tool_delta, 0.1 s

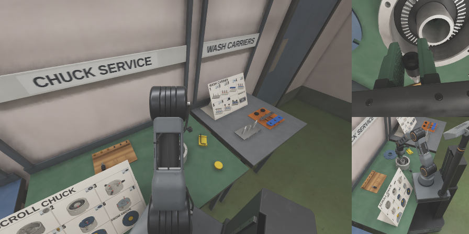R -19 647 535, 0 100 -1, 17 -1 -99, 21. Base. Head -59 41. Camera 765, 0 65 76, 100 0 0

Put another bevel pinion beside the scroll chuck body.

R564489503500501475479 B500500500
